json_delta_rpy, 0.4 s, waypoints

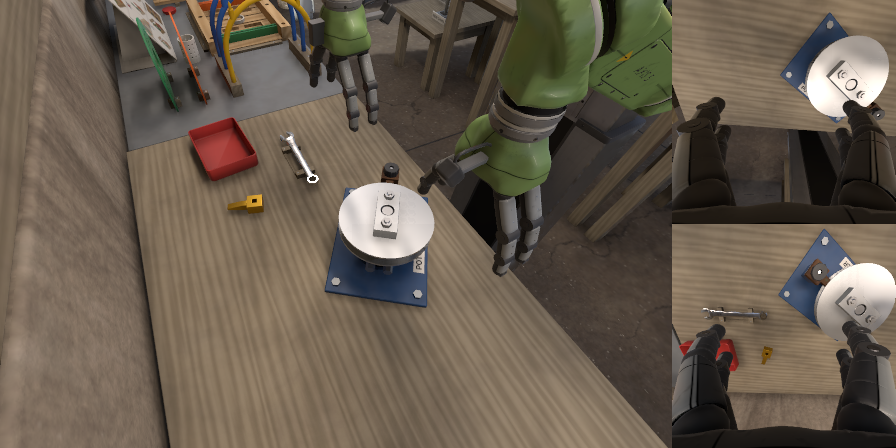R 365 -133 1072, 0 0 -100, 0 100 0, 126, tips 18 -74 147, 18 74 147, -18 74 147, -18 -74 147. L 345 179 1063, 0 0 -100, 0 -100 0, 126, tips 18 74 147, 18 -74 147, -18 -74 147, -18 74 147. Base. Camera 631 332 1416, -29 -52 -80, -88 48 0

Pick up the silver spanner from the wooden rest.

{"right": {"position": {"x": 8.6, "y": -7.1, "z": -9.7}, "rotation": {"roll": 0.0, "pitch": 0.0, "yaw": 4.2}, "grip": 0.90, "thumb": {"thumb_x": 0.0, "thumb_y": 10.4, "thumb_z": 0.0}, "index": {"index_x": 0.0, "index_y": -10.3, "index_z": 0.0}, "middle": {"middle_x": 0.0, "middle_y": -10.3, "middle_z": 0.0}, "ring": {"ring_x": 0.0, "ring_y": 10.3, "ring_z": 0.0}}, "left": {"position": {"x": 7.7, "y": 3.9, "z": -4.1}, "rotation": {"roll": 0.0, "pitch": 0.0, "yaw": 2.3}, "grip": 0.90, "thumb": {"thumb_x": 0.0, "thumb_y": -10.4, "thumb_z": 0.1}, "index": {"index_x": 0.0, "index_y": 11.0, "index_z": 0.1}, "middle": {"middle_x": 0.0, "middle_y": 11.0, "middle_z": 0.1}, "ring": {"ring_x": 0.0, "ring_y": -11.0, "ring_z": 0.1}}, "base": {"forward": 0.1, "left": 0.0, "turn_left": 0.0}}
